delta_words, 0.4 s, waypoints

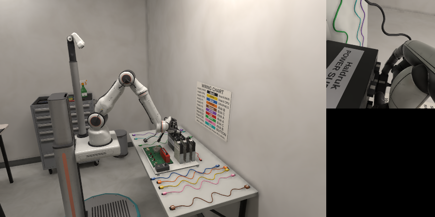R 121 667 1562, 79 47 40, -39 -11 91, 28, tips 19 34 154, 23 101 157, 9 64 89, -14 61 80, -31 59 72. Base. Camera 814, 0 29 96, 100 1 0

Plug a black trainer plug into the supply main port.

R left 1 down 10 ccw 1 tipright 3 close 15t506521493i504476491m500500500r499500500l501500500 B500500500
